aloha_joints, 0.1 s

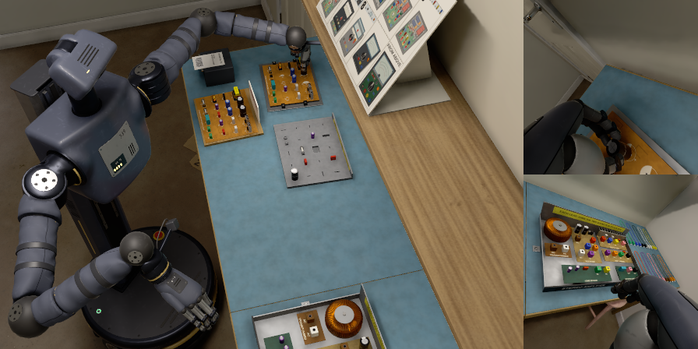R joints 68 57 -46 113 -119 92 -136, 544 -277 224, 0 0 -100, 100 0 0, 96, tips 15 -12 123, 21 106 124, 4 106 125, -13 107 122, -28 104 102. L joints 98 99 -109 77 56 -79 94, 294 784 64, 1 -3 -100, 32 -95 3, 16, tips 15 -32 124, 24 -62 125, 6 -63 125, -10 -43 56, -22 -42 51. Torso joints 635. Base. Camera 1069 -729 1486, -35 53 -77, 87 50 -6
[1.702, 1.727, -1.904, 1.340, 0.974, -1.376, 1.642, 0.16, 0.015, -0.032, 0.124, 0.024, -0.062, 0.125, 0.006, -0.063, 0.125, -0.010, -0.043, 0.056, -0.022, -0.042, 0.051, 1.189, 1.001, -0.810, 1.981, -2.083, 1.603, -2.374, 1.00, 0.015, -0.012, 0.123, 0.021, 0.106, 0.124, 0.004, 0.106, 0.125, -0.013, 0.107, 0.122, -0.028, 0.104, 0.102, 0.635, 0.000, 0.000, 0.000]

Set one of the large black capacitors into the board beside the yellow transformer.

[1.698, 1.719, -1.910, 1.334, 0.976, -1.375, 1.660, 0.01, 0.016, -0.051, 0.118, 0.022, -0.053, 0.122, 0.006, -0.054, 0.121, -0.010, -0.043, 0.055, -0.021, -0.041, 0.051, 1.189, 1.000, -0.810, 1.980, -2.083, 1.603, -2.374, 1.00, 0.015, -0.012, 0.123, 0.021, 0.106, 0.124, 0.004, 0.106, 0.125, -0.013, 0.107, 0.122, -0.028, 0.104, 0.102, 0.636, 0.000, 0.000, 0.000]
